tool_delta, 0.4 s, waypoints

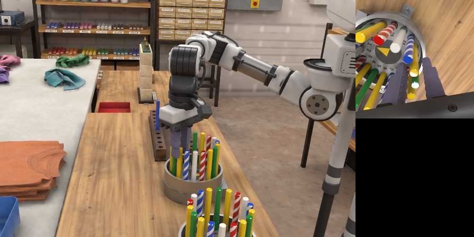R 24 419 836, 0 100 1, -68 1 -74, 22. Base. Camera 555, 2 37 93, 100 -4 0

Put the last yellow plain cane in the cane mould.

R500500480500500500540 B500500500
